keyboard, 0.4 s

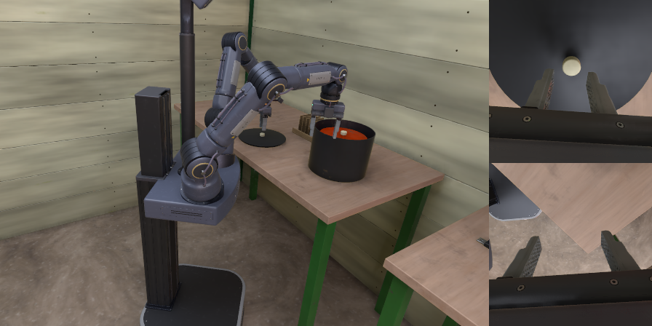R 322 436 1170, -1 100 0, 99 1 -11, 75. L 136 612 1698, 0 100 0, 22 0 -97, 40. Base. Camera 681, 3 44 90, 100 -6 0

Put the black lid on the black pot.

L> f11 z4
